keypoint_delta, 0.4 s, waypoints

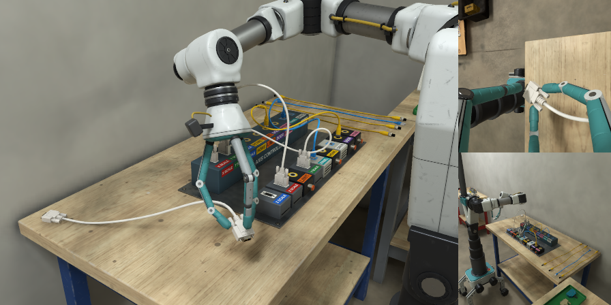R 20 405 610, 15 91 -38, -36 41 84, 37, tips 0 -30 199, 20 9 200, -20 10 200. Base. Camera 532, 0 41 91, 100 0 0

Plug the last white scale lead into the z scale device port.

R544441531438543587479500576t500500500i488498497m512498497 B500500500
